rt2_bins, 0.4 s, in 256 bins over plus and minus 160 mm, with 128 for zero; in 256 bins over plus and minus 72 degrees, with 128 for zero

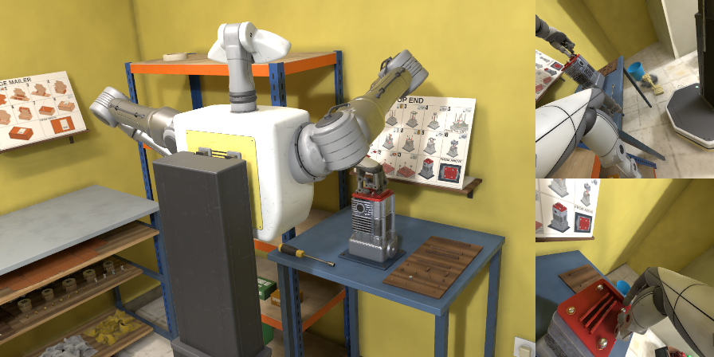R 551 -65 240, 3 -10 -99, 20 -97 11, 6, tips 17 35 122, 18 67 124, 7 47 80, -11 44 71. L 311 360 116, 0 0 -100, -30 95 0, 74, tips 9 10 133, 16 -112 134, 6 -47 81, -11 -43 72. Base. Camera -827 -788 817, 73 61 -31, 62 -78 -8

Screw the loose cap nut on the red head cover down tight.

0 128 128 128 129 137 208 240 128 128 128 128 128 128 128 128 128 128 128 128 128 128 128 128 128 128 73 128 128 128 128 128 128 128 128 128 128 128 128 128 128 128
